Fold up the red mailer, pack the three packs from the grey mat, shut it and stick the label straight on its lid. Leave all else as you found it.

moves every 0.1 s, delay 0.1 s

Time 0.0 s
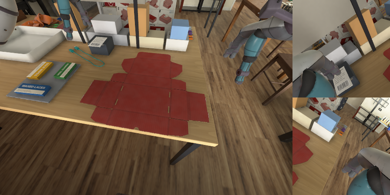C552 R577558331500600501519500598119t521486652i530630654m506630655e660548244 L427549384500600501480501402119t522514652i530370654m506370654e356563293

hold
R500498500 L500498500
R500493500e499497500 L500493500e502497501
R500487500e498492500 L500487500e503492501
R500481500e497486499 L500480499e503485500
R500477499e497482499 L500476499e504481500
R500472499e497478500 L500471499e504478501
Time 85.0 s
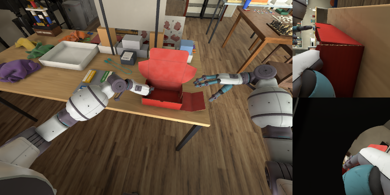C552 R590625360448585508416447512108t551510656i530638650m506639653e624618251 L500647384522565573405498530009t521456652i529427653m506426653e381620280

Rt483486497
hold
hold
hold
R499511498500502499500t500502501i500494502m500497500
R497522495499503498500t500504501i500493501m500494500
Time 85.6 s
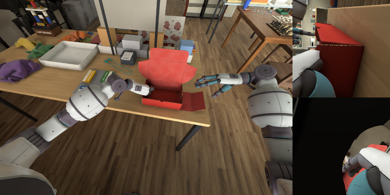C552 R590625360448585508416447512119t521486652i530630653m506631654e624618251 L500647384522565573405498530009t521456652i529427653m506426653e381620280

R494529495499503496500t500505501i500492501
R492528498499502495500t500506501i500495500m500495500
R490527501499501494500t500505501i500497500m500495500
R488526502499500495500i500497500m500495500
R483518504i500497500m500495500
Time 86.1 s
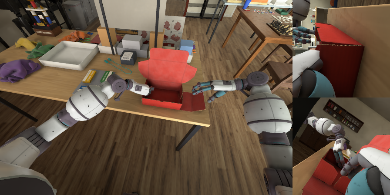C552 R588637358454588508413453516108t521493653i530620655m506623654e623622246 L500647384522565573405498530009t521456652i529427653m506426653e381620280

R480510505t500502500i500496500m499495500
R478504505500500502500t500505499i500496500m499495500
R479501505501500505500t500507499i500496500m500495500
R483495504501500507500t500496500i500496500m500495500
R488488504502500508500t500493500i500496500m500495500
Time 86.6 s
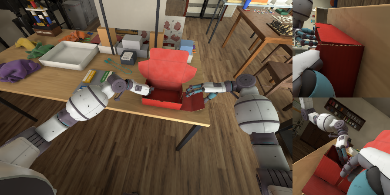C552 R578642359454588508413453516094t521500653i529614655m506615654e619625247 L500647384522565573405498530009t521456652i529427653m506426653e381620280

R491479503501500507500i500496500m500495500
R490475503501500505500i500495500m500495500
R486473504t500499500i500495500m500495500e502496505
R482475505500500499500i500495500m500495500e502496506
R477478506499500497500i500495500m500495500
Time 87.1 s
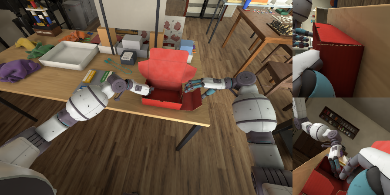C552 R572631361446583510418445515094t521492653i529607655m506607654e616626249 L500647384522565573405498531009t521456652i529427653m506426653e381620280

R474482506499500496500t500501500i500495500m500495500
R470487506499500496500t500501500i500495500m500495500
R469490507499500496500i500495500m500495500
R468495507499500497500i501495500m500495500
R470499507499500498500i501495500m500495500
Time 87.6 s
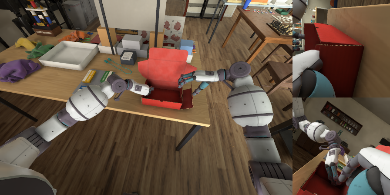C552 R559622363452587509414451515091t521488652i529599655m506599654e615625254 L499646384522565573405498531009t521456652i529427653m506426653e381620280

R479501505500500499500t500507502i500499500m500499500
R493501503t500511503i500497500m500499500
R513500499t500514502i500496499m500499499
R528498496500500503500i500495499m500498499
R536496495501500504500t500508501
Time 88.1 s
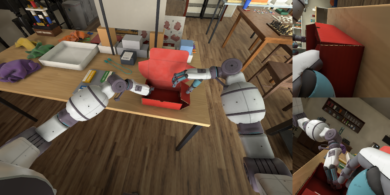C552 R552621364454589508413453516077t521496654i530593654m506595654e613624257 L500646384522565573405498530009t521456652i529427653m506426653e382620280

R537496494501500505500t500507501i500496500m500497500
R536495494501500504500t500504500i500498500
R537496494500500504500t500499499i500501500m500500501
R542500494501500508500t500498499i500501500m500499500
R548505494502500513500t500501500i500499500m500498500
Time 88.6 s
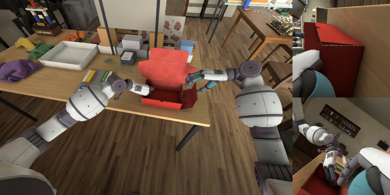C552 R570619361448585510416447515065t521505655i530589654m506592654e619623252 L500646384522565573405498530009t521456652i529427653m506426653e381620280

R549513496502500512500t500504500i500497500m500497500
R548518499501500508500t500496499i500501501m500500501
R545522501500500504500t500498499i500499501m500497501
R542522502500500503500t500502499i500497500m500495500
R527515502t500508500i500495500m500494500
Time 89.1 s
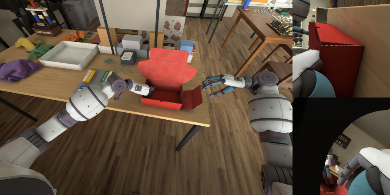C552 R593624359435575513426434513066t521503654i530589655m506590655e622622249 L500646384522565573405498530009t521456652i529427653m506426653e381620280

Rt500510500
Rt500510500
R499501501t500511500
Rt500511500
Rt500511500
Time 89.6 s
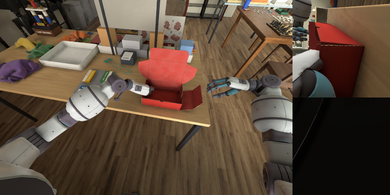C552 R600627359434574513427433513047t522517654i530584655m506584655e623620250 L500647384522565573405498530009t521456652i529427653m506426653e382620280

Rt500511500
Rt500507500
R498505501499500499500t500502500
R493517501499500498500t500502500
R487527501500501498500t500502500
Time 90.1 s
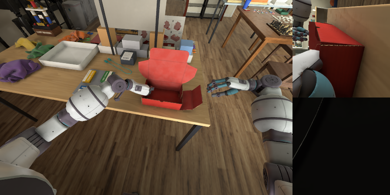C552 R600628359434574513427433514034t522530654i530584655m506584655e623620250 L500647384522565573405498530009t521456652i529427653m506426653e381620280

R480526502502503499500
R476516504505504501500
R472507506508506503500
R471499508509508505500
R471494509509508504500
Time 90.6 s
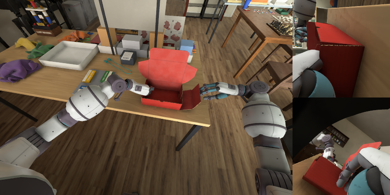C552 R590637360435573520428432514032t522531654i530584655m506584655e617627245 L500646384522565573405498530009t521456652i529427653m506426653e381620280

R472491511508507503500e483514489
R472490513508507503500
R473492514507507504500
R472496514506506505500
R471499514505505505500
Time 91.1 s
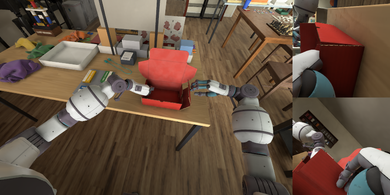C552 R576632366435565538434426513031t522531654i530583654m506584655e607635241 L499647384522565573405498530009t521456652i529427653m506426653e381620280

R470501514505504504500
R472503512504504501500i500502501
R477503508503505493500
R483502505502505486500i500501500
R490501502501505481500
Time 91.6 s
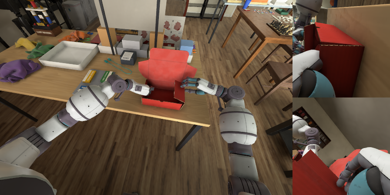C552 R563632372436561547436424512032t522531654i530585655m506584655e598640240 L500647384522565573405498530009t521456652i529427653m506426653e381620280

R493502501501504480500i500499499
R494503501501504479500
R494503501502504480500i500497500
R494504501503504480500i500497500
R494506500504504480500
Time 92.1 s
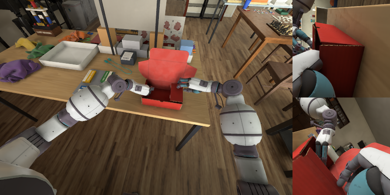C552 R560633373464577553415449516033t522532654i530585655m506584655e605637238 L500647384522565573405498530009t521456652i529427653m506426653e381620280

R495507500505503480500
R495507500505502480500
R495505501504501479500
R496504501503501479500
R496503501502501479500
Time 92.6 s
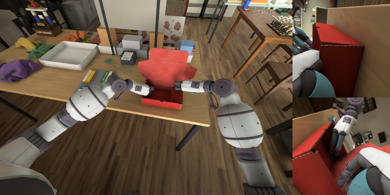C552 R558635373495579561404480518031t522532654i530583655m506584655e610635237 L500647384522565573405498530009t521456652i529427653m506426653e381620280

R496502501501500479500
R496502501502500479500
R497506501503500479500e500497508
R498510500506499481500e498501500
R499513500507497485500t499504500m500497500
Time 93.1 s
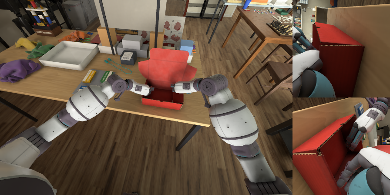C552 R558636372523573564403514519032t522532654i530584655m506584655e612632242 L500647384522565573405498530009t521456652i529427653m506426653e382620280

R503513499506496497500t500505499i500497499m500498499
R505510500505495508500t500507498i500496499m500498499
R507509500504494514500
R508510499503494515500
R508511500503494515500
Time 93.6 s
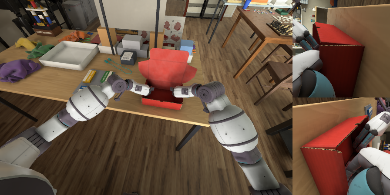C552 R558640372520565573402515514023t522539652i529582654m506581654e615633235 L500647384522565573405498530009t521456652i529427653m506426653e382620280

R508512500503494515500t500502500i501496500
R509511500503494515500i501495499m500499500e505501484
R508511500503495513500t500503500i500494499
R506510501502497508500t500503499i500493498
R503508502502499503500t500503499i500492498m500499499
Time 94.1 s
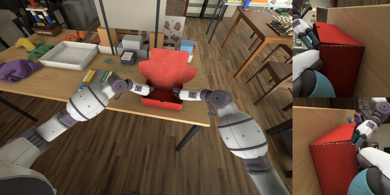C552 R560643372496564577401489504021t522541652i529584655m506580654e618633227 L500647384522565573405498530009t521455652i529426653m506426653e382620280

R503507502t500503499
R502507502501500499500t500505499i500490498m500497499
R502507502501500498500
R501508502501500496500t501505499i500489498m500497500 Li500502500
R501510502501500496500t501507498i501490498m500497500
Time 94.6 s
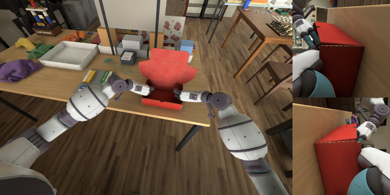C552 R560645372494562578401487503015t522545651i529581654m506578653e618633226 L500647384522565573405498530009t521455652i529426654m506426653e382620280

R500511502502500495500t502508498i501490498m500497500
R500511502502499495500t502509497i500489497m500497499 Lm500501501
R500512502502499494500t502510497i500490497m500497499 Lt500498500
R500512502502499494500t502511496i500491497m500497499 Lm500501500
R500512502503499495500t503511497i500491498 Li500503500
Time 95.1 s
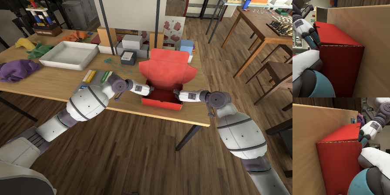C552 R560645372499563577400495503007t521547650i530574653m506574652e618632228 L500647384522565573405498530008t521455652i529426654m506426654e382620281

Rt503512497i500491498m500498500 Lt500497499m500501499
R500511502504499498500t503513496i500490497m500497500 Lm500501500
Rt504515495i500489496m500496499 Li500503499m500501500
Rt504516495i499487496m500495499
Rt504517494
Rt504518493i500486495
hold
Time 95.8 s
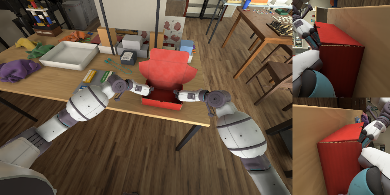C552 R560646372502564577400499503004t520548651i529573654m506572653e619632229 L500647384522564573405498530007t522454652i529427654m506428654e382620281

R499512502504499498500t503513496i500489497
R498513501504500497500t503509498i500492498m500498500
R498514501t503506499i500494498m500499500
R498515501505500498500t503504499i500495498
R499516501505499498500t503504499i500496499m501500500
R499516501505499498500t502503499i500497499
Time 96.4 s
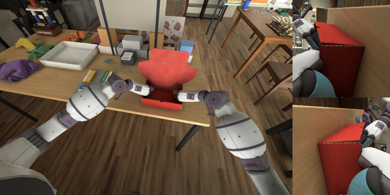C552 R560646371503564577400500504005t520547652i530573654m506572654e618632228 L500647384522564573405498530007t522454652i530427654m506428654e382620281

R500517501506499497500
R500517501t502503499 L500508503
R500517502507499498500t502503500
hold
Ri500497500m499500500
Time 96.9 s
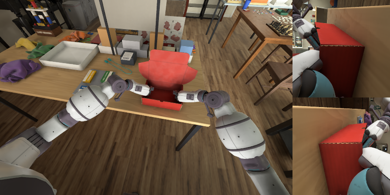C552 R560647371504564577400501504007t520546652i530573654m506572654e618632229 L500647384522564573405498530007t522454652i530427654m506428654e382620281

hold
hold
Rt502504499i500496499m500499500
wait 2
R500511502507499501500 L501505503503502497500t500496499i500504499m500501500
R500507503506499504500t501504499i500497499 L502503503501504494500t500495499
R501502503505500506500t500501500i500499500 L502500503500504492500t500498500i500501500
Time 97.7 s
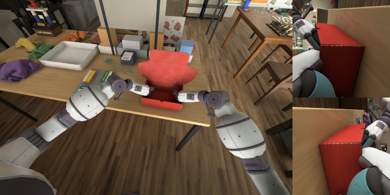C552 R560647371502565576400499504006t520545652i530573655m506572654e618632229 L500646384524565572405500531006t521455652i530428654m506428654e381620281

R501498503504500506500t500500499i500501500m500501500 L502497502500504492500t500499500i500499500m500499500
R501498503t500499500 L502498502500504494500t500499499i500498500
R500499502503499502500i500502500m500502500 Lt500499499i500498500m500498500
Ri500502500 Lt500499499i500497500m500498500
Rt500498500i500504500m500503500 Lt500501499i500496500m500496500
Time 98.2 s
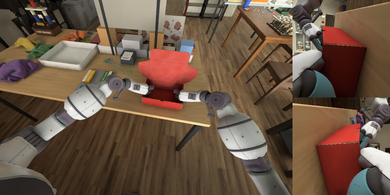C552 R560646371498564577400492504011t521542653i530574655m506573654e618632226 L501645384532564570407508535011t522458653i530426654m506427654e380618280

Rt500495500i500505500m500505500 L500501499t499502499i500496500m500496500
Rt500494500
Rt501496500m500503501
R501499499500500501500m500502501 L500498500t500502500i500498500m500498500
R502484499497500504500t501498500i500502500m500503500 L499484500496500498500t500504501i500497500m500497500
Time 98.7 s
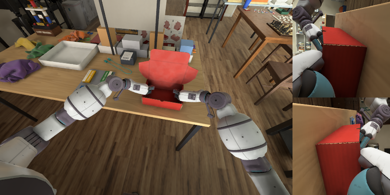C552 R560646371498563577400492504022t521537653i530579655m506579654e618632226 L501645384532563570407508536018t521460652i530422654m506422654e380618280

R502468499493500507500m500502500 L498468500491499497500t500504501
R501457497489500507500t500496500i500504500m500504500 L497457497487499498500t500505501i500497501m500496501
R499458493486500505500t500498500i500502500m500502500e511485524 L497458494485500501500
R498459491484500504500t500496500i500504500m500504500e510483527 L498459491484500503500t500505500i500496500m500496500
R499462489482500504500e511481529 L494462491482500504500m500497500
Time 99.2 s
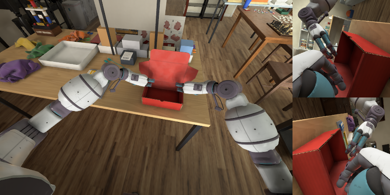C552 R560629368492574567401484506029t521533653i530583655m506583654e623628232 L500628382533574559407516533028t521466653i530417655m506417655e378613286

R509469488480500505500i500502500e514479524 L472467494481499505500
R520477485479499506500e516480517 L447473498481497506500
R527481484480499507500 L431477501481495506500
R527482484480499507500 L431481501482493506500t500502500i500498500m500498500
R527482485479499507500 L438485503484488504500
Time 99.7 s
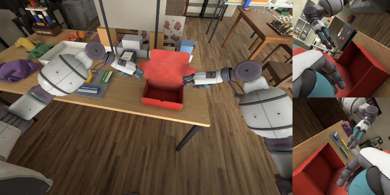C552 R567616360484590540403478512034t521531653i530585655m506585654e629618242 L479614378524591534404517523034t521469653i530415654m506415654e369599292

R527483485479499507500 L446492503487484503500
R528484485479499506500 L454498504490481502500t500502500i500498500m500498500
R526484485480499506500 L460500503492481502500
R517490490486500504500 L465501503494480501500t501503500i500498500m500497500
R507497496 L468503503495480501500m500498500
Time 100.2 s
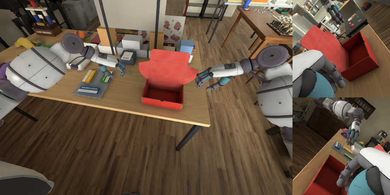C552 R579608351473596508406472519034t521531653i530585655m506585654e636609247 L454611379513597521401515492040t521472653i530411654m506412654e356587284

L470504503496479501500t500503500i500497500m500497500e478479480
L472504503497479501500i500498500m500499500
L473504503497479500500t500503500i500497500m500497500
L474504503497480500500i500499500m500498500
L473504504497480500500t500503500i500497500m500497500
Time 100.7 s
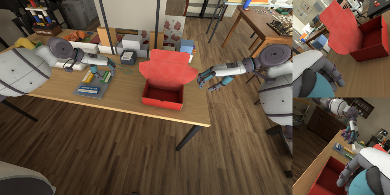C552 R580607351473596506406472520034t521531653i530585655m506585654e637608247 L440613380506598518411513456048t521476653i530408655m506408654e346577274

L473504504498480501500i500498500m500499500
L472505503497479501500t500504500i500497500m500497500
L473504503497479501500t500502500i500499500m500499500
L473504504497479500500t500503500i500497500m500497500
L473504504497480501500t500501500i500499500m500499500
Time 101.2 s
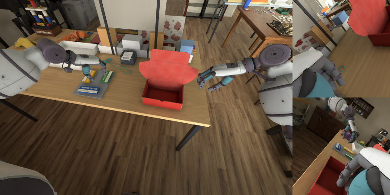C552 R580607351473596506406472520034t521531653i530585655m506585654e637608247 L426615382500599513432509427054t521479653i530405655m506405655e339569267

L472505504497480501500t500504500i500496500m500496500
L472505504497479501500t500501500i500499500m500499500
L473506504497479501500t500504500i500496500m500496500
L473508503497479501500t500501500i500499500m500499500
L473513503497480501500t500504500i500496500m500496500
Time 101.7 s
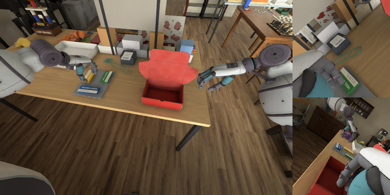C552 R580607351473596506406472520034t521531653i530585655m506585654e637608247 L412617383496600506462504408062t521483653i530401655m506400655e337563263

L474520503497481501500
L482534503498486501500
L490544501499492501500
L497535500
hold
